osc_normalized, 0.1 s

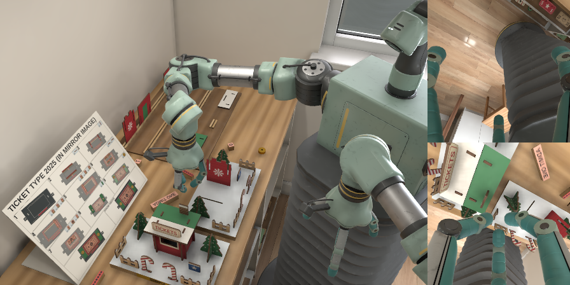R 412 -311 224, 0 0 -100, -89 -45 0, 19, tips 0 -18 147, 15 9 147, -15 8 147. L 310 90 317, 0 0 -100, 0 -100 0, 142, tips 0 82 147, 71 -41 147, -71 -41 147. Base. Camera 847 305 1053, -48 -56 -67, -76 65 0

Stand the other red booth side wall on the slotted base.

[-0.034, -0.172, -0.004, 0.005, -0.008, -0.142, 0.73, 0.000, 0.000, 0.000, 0.000, 0.000, 0.000, 0.000, 0.000, 0.000, -0.001, -0.002, 0.000, 0.000, 0.000, 0.000, -1.00, 0.000, 0.000, 0.000, 0.000, 0.000, 0.000, 0.000, 0.000, 0.000, 0.000, 0.000, 0.000]
